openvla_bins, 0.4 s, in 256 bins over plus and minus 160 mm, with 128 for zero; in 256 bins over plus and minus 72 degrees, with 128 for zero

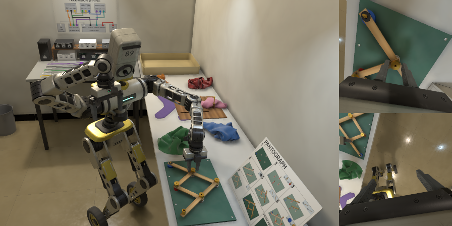R -250 -2 1118, -5 86 51, -70 33 -63, 110. L 120 281 1391, -5 86 51, 96 -10 26, 33. Base. Camera 999, 5 -86 -51

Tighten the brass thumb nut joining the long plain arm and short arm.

128 128 128 128 128 128 255 128 128 128 132 51 83 77 128 128 128
